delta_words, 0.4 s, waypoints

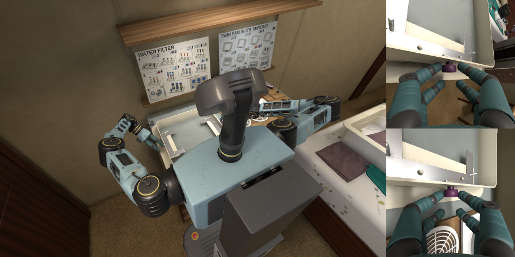R 150 783 806, -58 72 39, -31 -63 71, 23, tips 19 -19 131, 19 20 131, -19 18 131, -19 -19 131. L -235 784 632, 71 65 -27, 30 -63 -71, 25, tips 19 19 131, 19 -22 131, -19 -18 131, -19 18 131. Base. Camera 828, -4 72 70, 100 6 0

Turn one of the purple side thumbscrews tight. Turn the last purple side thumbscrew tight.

R left 1 up 2 near 2 tipnear 16 tipright 7 close 19t500513495i500478491m500480492r500520492 L right 2 tipaway 16 tipleft 8 close 21t500488495i500523491m500520491r500480491 B500500500
